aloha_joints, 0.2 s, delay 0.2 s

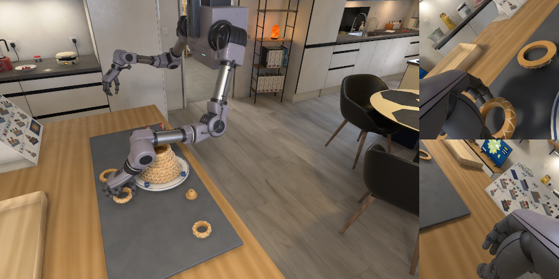R joints -1 46 115 53 -69 -7, 470 -400 1035, 0 0 -100, 90 43 0, 22, tips 15 28 125, 22 65 125, 5 65 125, -11 41 66, -27 38 59. L joints 16 15 82 31 -64 -25, 566 341 900, 1 -1 -100, -94 35 -1, 64, tips 15 -7 124, 24 -86 125, 5 -86 125, -12 -43 56, -28 -40 51. Torso joints 664. Base. Camera 581 1120 1583, -38 -76 -53, -90 44 1
[0.285, 0.268, 1.423, 0.533, -1.115, -0.441, 0.67, 0.015, -0.007, 0.124, 0.024, -0.086, 0.125, 0.005, -0.086, 0.125, -0.012, -0.043, 0.056, -0.028, -0.040, 0.051, -0.013, 0.811, 2.001, 0.931, -1.211, -0.124, 0.23, 0.015, 0.028, 0.125, 0.022, 0.065, 0.125, 0.005, 0.065, 0.125, -0.011, 0.041, 0.066, -0.027, 0.038, 0.059, 0.664, 0.000, 0.000, 0.000]

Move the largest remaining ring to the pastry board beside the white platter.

[0.284, 0.259, 1.393, 0.528, -1.083, -0.459, 0.52, 0.017, -0.019, 0.124, 0.024, -0.081, 0.125, 0.005, -0.080, 0.125, -0.012, -0.042, 0.056, -0.027, -0.040, 0.051, -0.012, 0.812, 2.001, 0.933, -1.210, -0.124, 0.23, 0.015, 0.028, 0.125, 0.022, 0.065, 0.125, 0.005, 0.065, 0.125, -0.012, 0.041, 0.065, -0.027, 0.038, 0.059, 0.664, 0.000, 0.000, 0.000]
